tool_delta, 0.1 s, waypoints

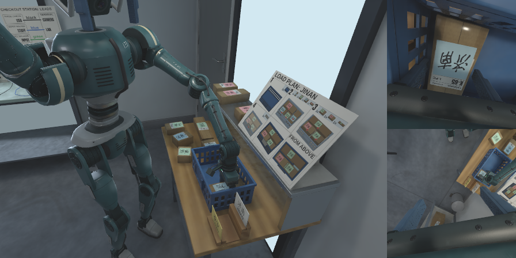R -164 54 492, 0 100 0, 51 0 86, 110. L 141 721 652, 2 100 0, -26 1 97, 88. Base. Camera 775, 0 54 84, 100 0 0

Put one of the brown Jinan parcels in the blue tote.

R500500501 L500505489534499500495 B500500499
